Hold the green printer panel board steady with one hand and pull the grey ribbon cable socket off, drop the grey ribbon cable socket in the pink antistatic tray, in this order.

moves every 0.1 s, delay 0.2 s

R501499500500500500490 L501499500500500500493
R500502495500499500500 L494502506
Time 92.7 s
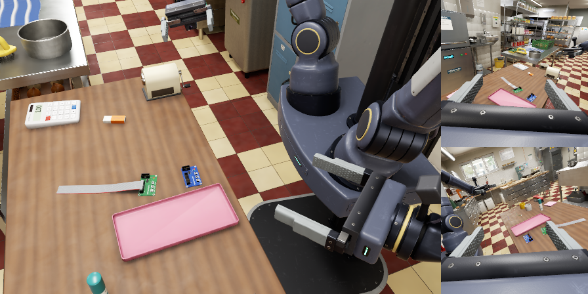C544 R478615474506507400403524496110e535561535 L526602338418507557557502582110e592549363

R498505486501498501480 L483506516499500500485
R495509477502497501500 L470510525499499499500
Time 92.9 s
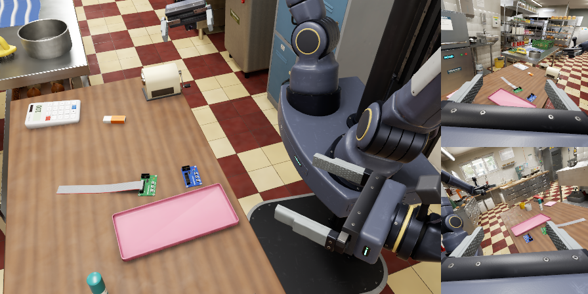C544 R478615474506507400403524496110e535561535 L525602338418507557557502582110e592549363

R493513470503497501469 L461514531499498498485
R492515467504497502500 L457517534499495496500
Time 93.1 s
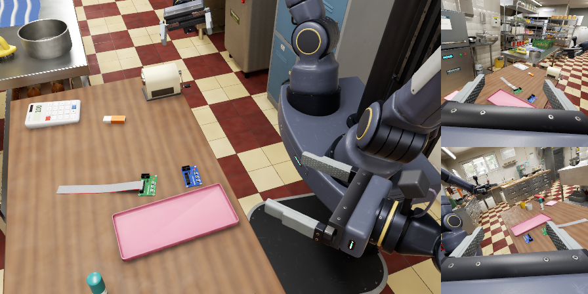C544 R477617470508508401403523494110e533562535 L521604342418508557557502582097e592549363

R492515467504497502460 L457518534498493495492
R493516468505497502460 L458518533497490493500
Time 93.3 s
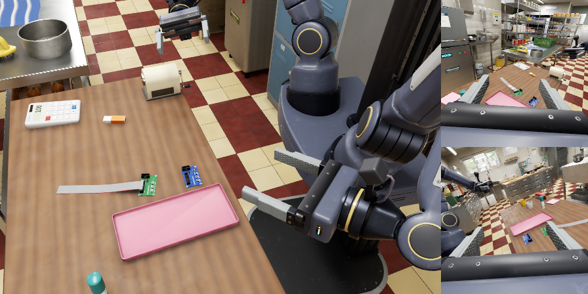C544 R476620463511510401403523492110e530564535 L512607349417509555556502583089e592549364

R493517468505498502460 L459520531496489491493
R493517468505499503472 L461521530496488489500
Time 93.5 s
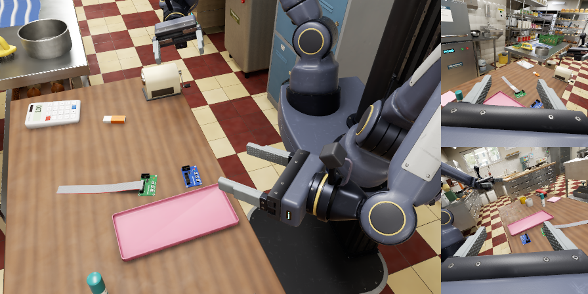C544 R474623456513513402403522490093e525566533 L502611356415513551551501586081e593548365

R492517468505499503476 L462522529495488488493
R492518469505500503500 L465522526495489486500
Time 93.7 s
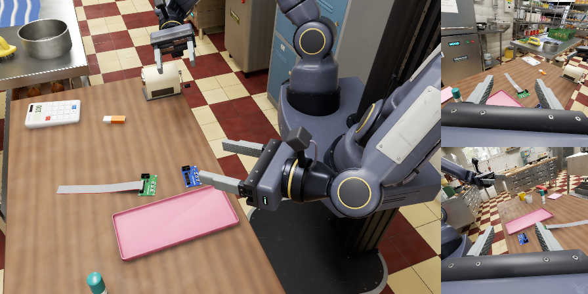C544 R472627449514517403403520489070e521568531 L493615363412521543544500590074e593548366

R492520469506500503468 L466523526495489484492
R493521470506500503500 L469522523495490484500
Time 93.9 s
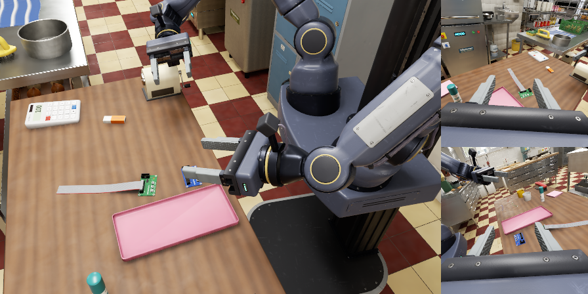C544 R470631443515521403402519489066e517570529 L485620369411530535537500593067e592548365

R493521470506500503483 L472522522495490483493
R494520473506501503500 L477521519496491484500
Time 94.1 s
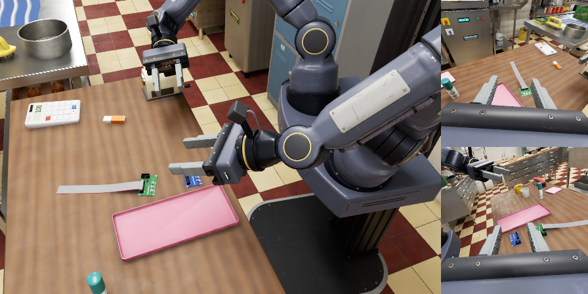C544 R468635436515525404402517490038e513572526 L478625374413541527529499596059e590549362

R495517477505501503500 L482519518498493485500
R495517479505501503489 L484517516498494486493e467501508
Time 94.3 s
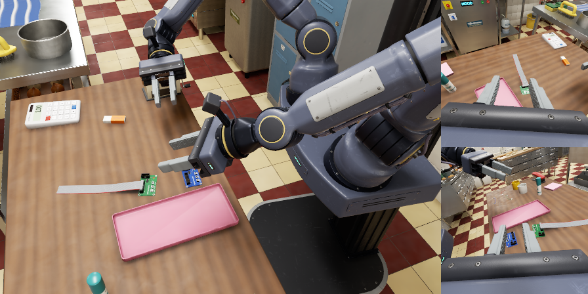C544 R466640429514530406402516490027e508574523 L472630378417552520523499597052e584551359

R494520478506501503500 L482519515498493485500e463504507
R494523476507502504500 L481522517498493483500
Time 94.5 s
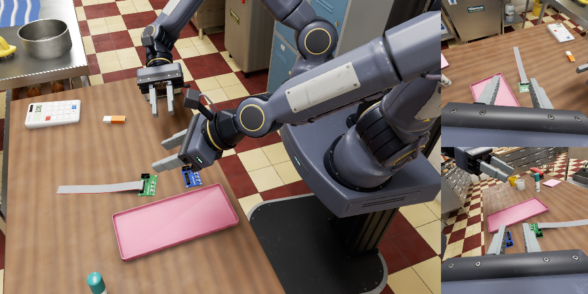C544 R465644425513533407401514491021e506575519 L468634382423561515518498598046e578551359

R494526473507502505500 L479525518498492482500
R495527474507501505500 L480526519498493481500
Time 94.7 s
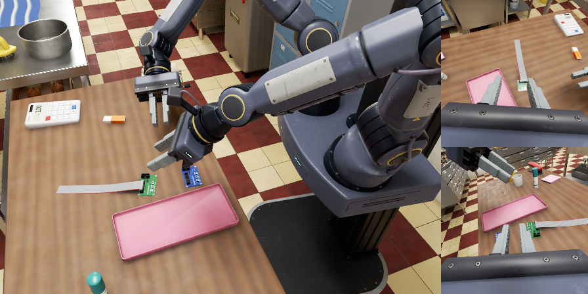C544 R464648420512538408401512493016e503577516 L465638385429570511513498599045e570552361

R495527477508501505500 L481528519499493482500
R495526479508502505500 L483529518499494483500
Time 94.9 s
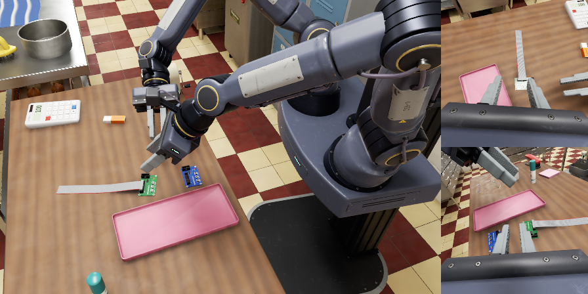C544 R462654414509543410401509494016e500579512 L460644389439579506507498600045e561555361

R496522482507502504500 L486526515498495485500
R497518486505502503500 L489522512498496488500
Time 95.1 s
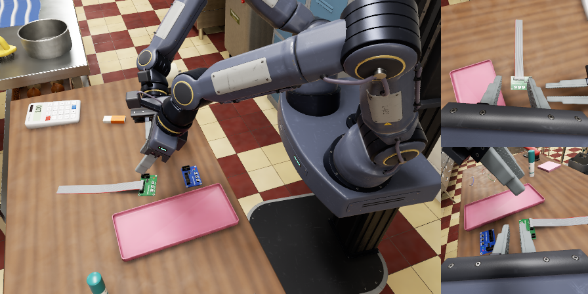C544 R461660410507548413400506495016e498581507 L456650393450586503503498600045e550559363

R499511493503501502500 L494513507499497493500
L498505503500499498500
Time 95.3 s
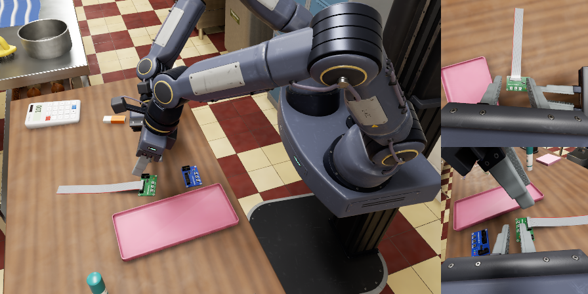C544 R460664406505552415400504497016e496582502 L453655396459591500499500600045e541563365

hold
R502499500
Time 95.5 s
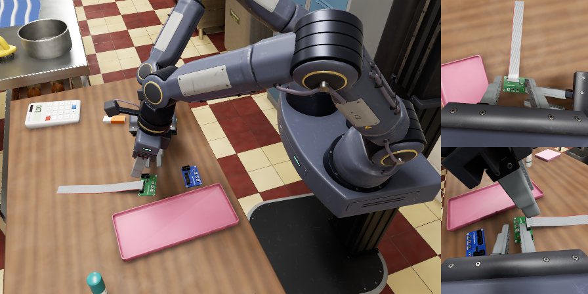C544 R459667405504554416400503497016e495583500 L452658397463593499497500600045e536566367

hold
hold
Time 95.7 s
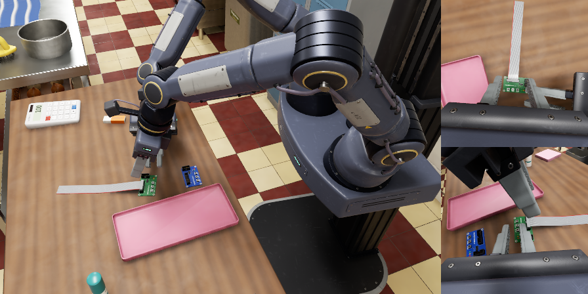C544 R460666405504554416400503497016e495583500 L452658397463593499498500600045e536566367

R501499500
L501498500
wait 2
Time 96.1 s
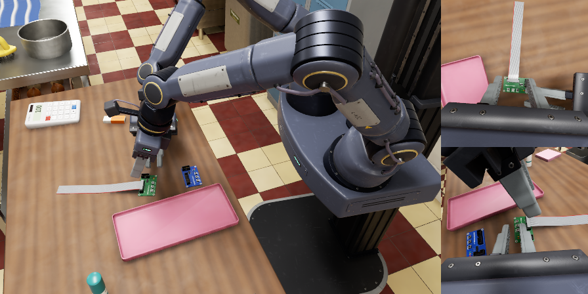C544 R460667405504554416400503497016e495583500 L452658397463593499498500600045e536566367

hold
R501504494 L500503500500500497496
R501509488 L499507500500500494491
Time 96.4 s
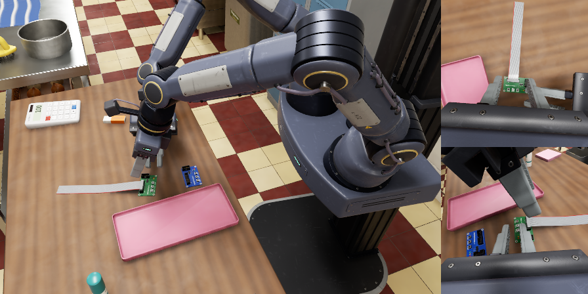C544 R460667405504554416400503497016e495583500 L452658397463593499498500600045e536566367

R501512487 L498511500500500492500
R501512491 L499512500500500491500
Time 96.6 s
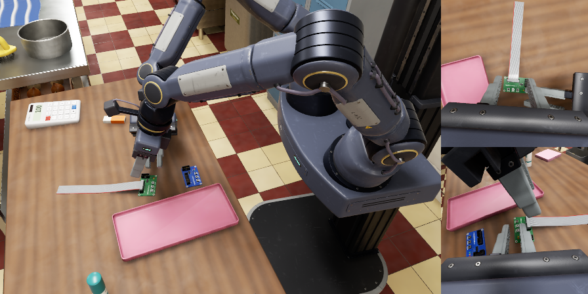C544 R460667404504554416400503497016e495584500 L452658397464593499498500600045e535567367

R501510495 L500514500501500490500
R501509497 L500515500501500490500
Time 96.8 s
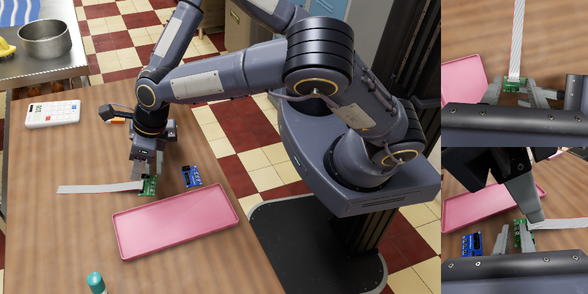C544 R460670401504554416400503497016e493586497 L451660397469595499498500600038e532569367

R501508499 L501514500500500491500
R502508501 L502512501500500491500
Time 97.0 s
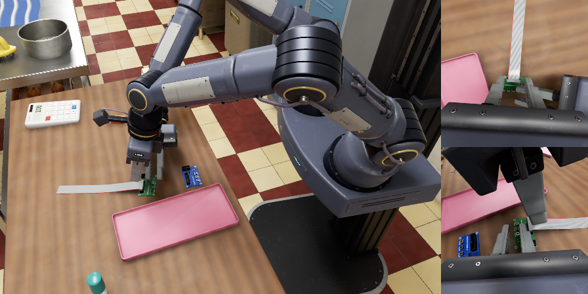C544 R460672400504554416400503497016e492588497 L451663397477597499497500600036e529573367

R502509502 L503509501500500492500
R503512503 L503507500500500493500
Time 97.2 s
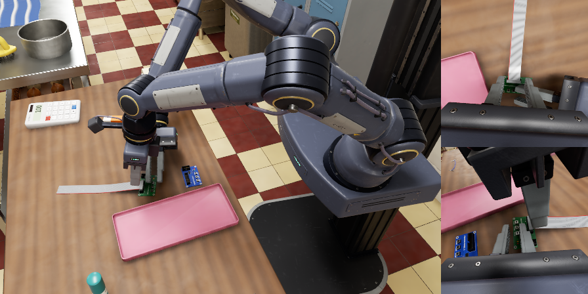C544 R460674399504553416400503497016e491590496 L451667397483599500498500600036e526576368

R502513503 L502504500500500496500
hold
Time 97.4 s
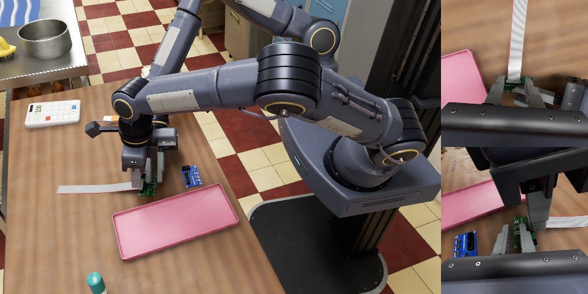C544 R460674399504553415400502497016e491591497 L451669397490599500498500600036e523579368

hold
L500499499
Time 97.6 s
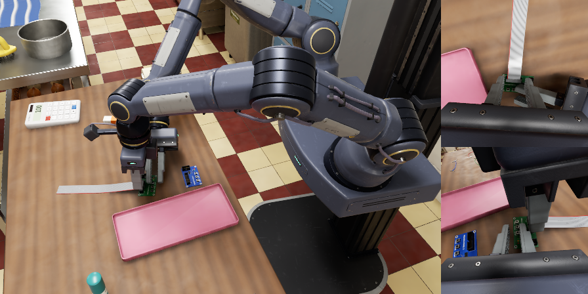C544 R460674399503551414400502497016e490592498 L452670397493600500497500600036e522581369

hold
hold
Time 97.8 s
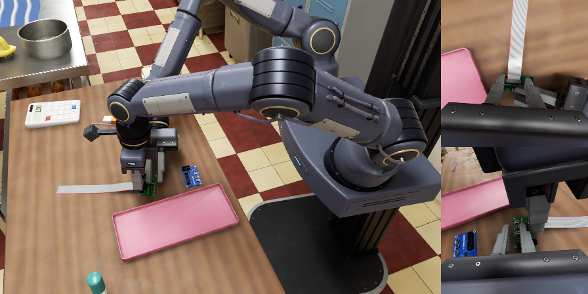C544 R460674399503551414400501497016e490592498 L452670397493600500498500600036e522581369

L499503500
L499507500
L499508499
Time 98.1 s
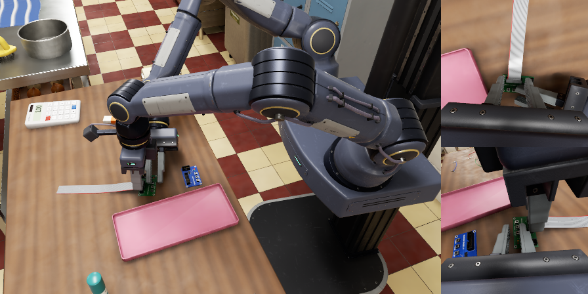C544 R460674399503551414400501497016e490592498 L451670397493600500498500600036e522581369

L500506499
L500504500
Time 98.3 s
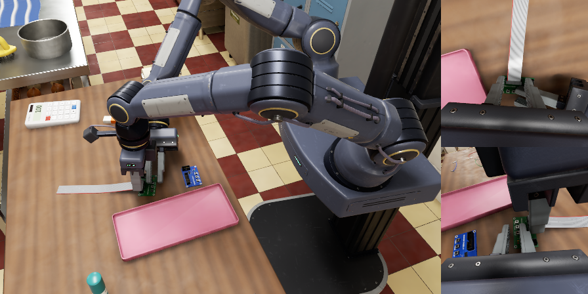C544 R460674399503551414400501497016e490592498 L451672397493600500498500600036e521582369

hold
hold
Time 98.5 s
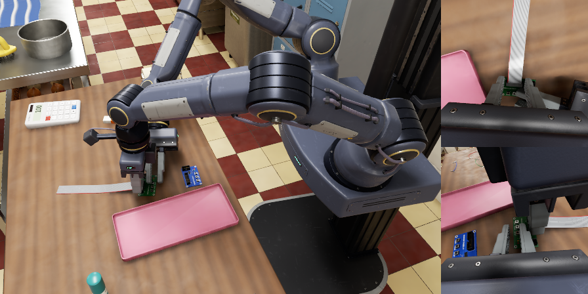C544 R460674399503551414400501497016e490592498 L451673397493600500498500600036e521582369

L501499500500500500465
hold
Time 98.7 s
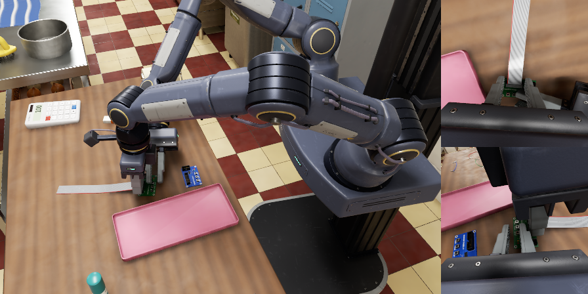C544 R460674399503551414400501497016e490592498 L451674397493600500498500600036e520583369

hold
hold
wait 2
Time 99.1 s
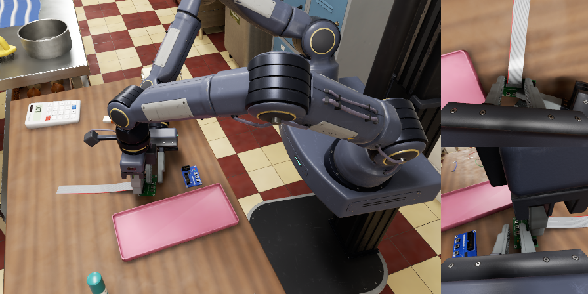C544 R460674399503551414400501497016e490592498 L451673397493600500498500600030e521583369

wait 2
L500498500
L500497500
L500495500
L500493500
L500492500
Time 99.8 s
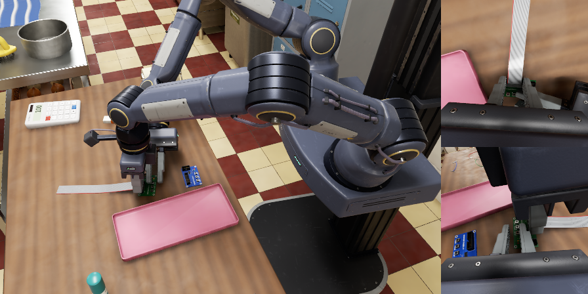C544 R460674399503551414400501497016e490592498 L451673397493600500498500600030e520583369

L500490500
L500488500
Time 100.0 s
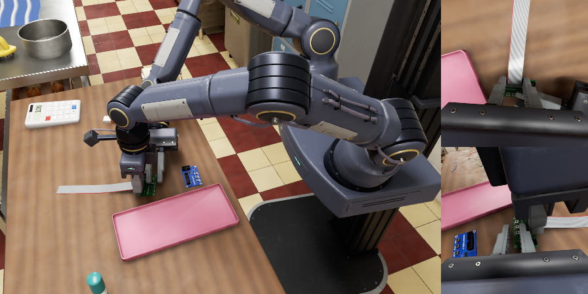C544 R460674399503551414400501497016e490592498 L451673397493600500498500600030e521583369

L500486500
R502512503 L501485500
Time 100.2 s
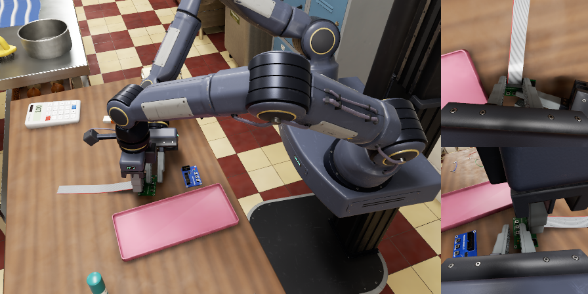C544 R460674399503551414400501497016e490592498 L451672397493600500498500600030e521582369

R501510502 L502490499
R501508502 L501488500
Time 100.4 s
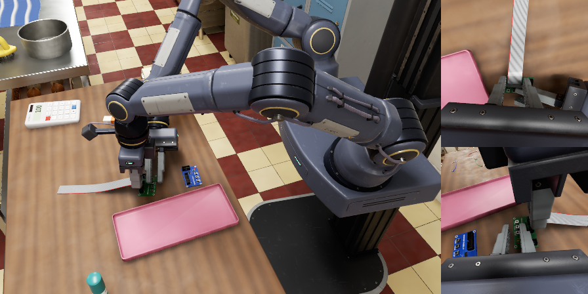C544 R460674399503551414400501497017e490592498 L451669397493600500498500600030e522581369

R501507502 L501487500
R501506502 L501491500
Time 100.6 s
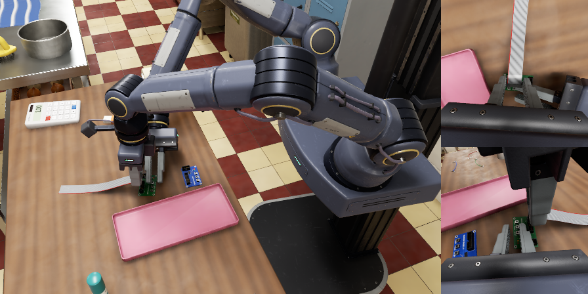C544 R460674399503551414400502497016e490592498 L451666397493600500498500600030e522580369

hold
hold
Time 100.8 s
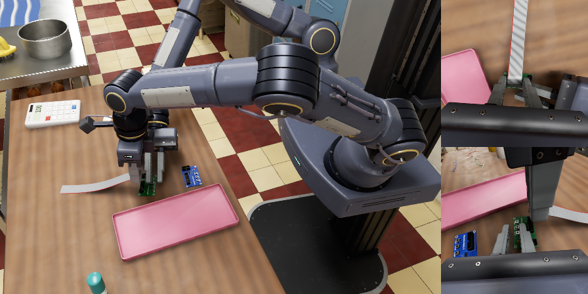C544 R460674399504552414400502497016e490591498 L451664397493600500498500600030e523579369

hold
hold
hold
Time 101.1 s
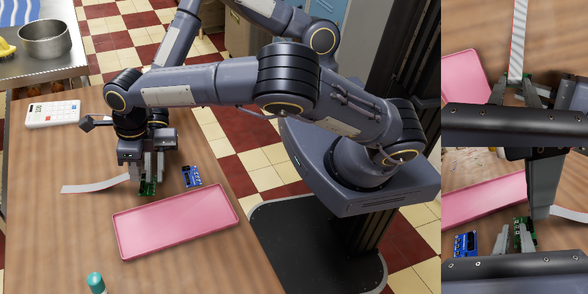C544 R460674399504552415400502497016e490591497 L451664397493600500498500600030e523579369

L501500501
hold
L501500500
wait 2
R500500501 L500488500499498506500
R500494501502501500512 L499476499498496512500
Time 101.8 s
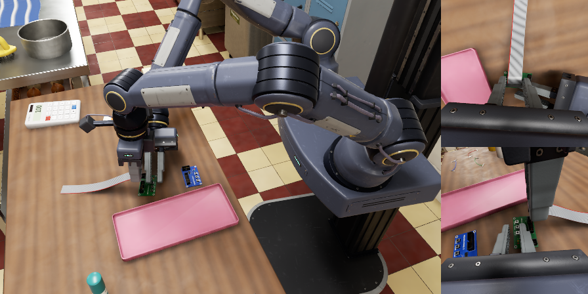C544 R460674399504552415400502497016e491591497 L451664397493600500498500600030e523579369

R500487503 L500464498497494516500
R501482506501500500523 L501459497496493517500e530467505
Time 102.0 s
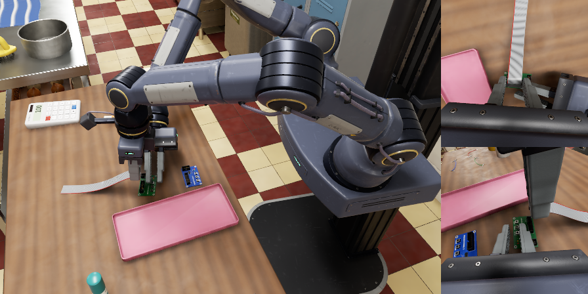C544 R459674399504553415400502497017e491591497 L451661397488599499496501600030e525577369

R501478512 L504455494496493518500e535467506
R501475517 L508455492496494519500
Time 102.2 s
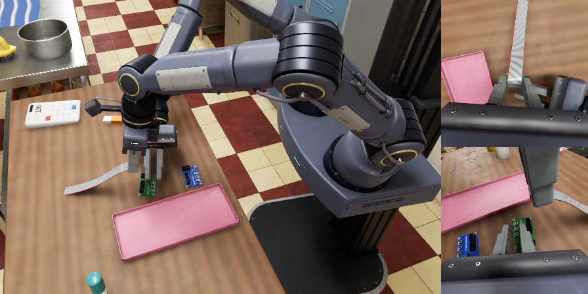C544 R459671400503553416400502498016e492588497 L450653396476597496491502600030e530571368

R500472523 L516460487496493518500
R499470527 L523465483496493518500
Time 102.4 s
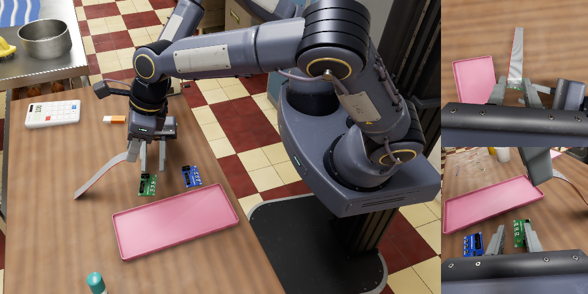C544 R459666403503554416400502498039e494584498 L451644395464593491485503599030e538563370

R500473528 L530477478496493518500
R500477525 L534487476496493518500
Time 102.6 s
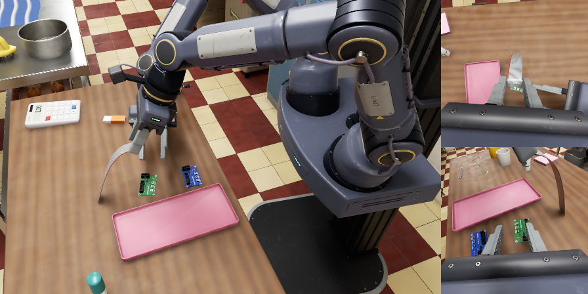C544 R459660408503554416400502498039e498579501 L455635392452587487480504598030e548557370

R500482520 L536497475496493518500
R501488515 L536503475496493518500
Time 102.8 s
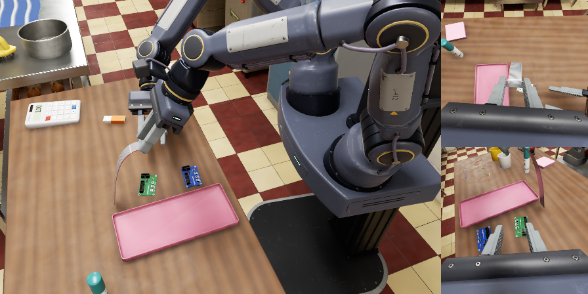C544 R459655414503554416400502498039e502575504 L461631387441579482474504597030e558552369

R501494508 L535507477496494516500
L533510481497495513500
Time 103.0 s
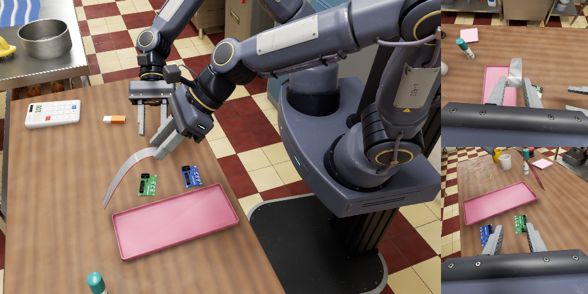C544 R459651418503554416400502498039e504572507 L469631382433570477470503595030e568549369

L527520492500497504500
L522530502503498494500
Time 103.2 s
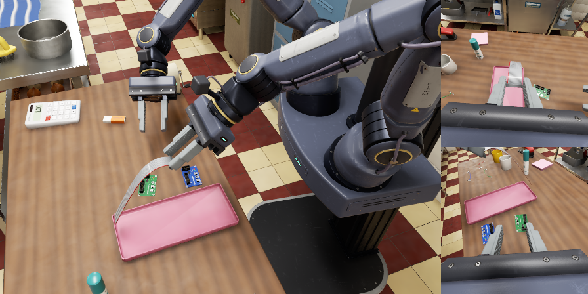C544 R459650419503554416400502498039e506571508 L476633377426561472466501594030e575548369

L525539509505499489500
L530541512505500487500
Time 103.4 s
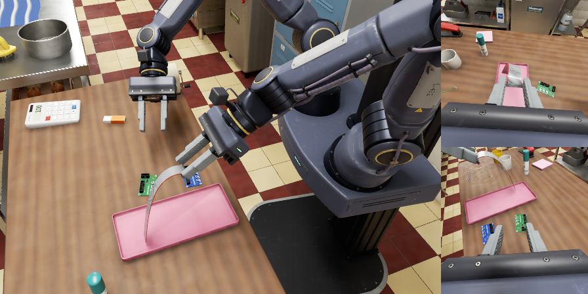C544 R459650419503554416400502498039e506571508 L481638376426561471464500593030e577548368

L529542512505500487500
L524542510505500487500
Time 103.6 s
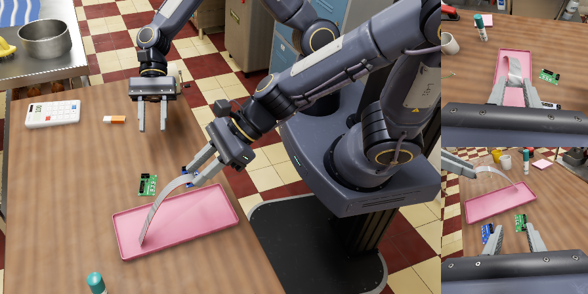C544 R459650419503554416400502498039e506571508 L487646378432568473463500593030e574548368

L518540507505500488500
L513536504505500489500
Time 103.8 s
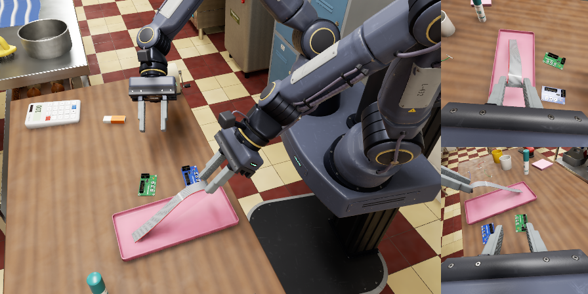C544 R459650419503554416400502498039e506571508 L492655380439575476464500593030e571549369

L509528503504500491500
L506520502502500493500
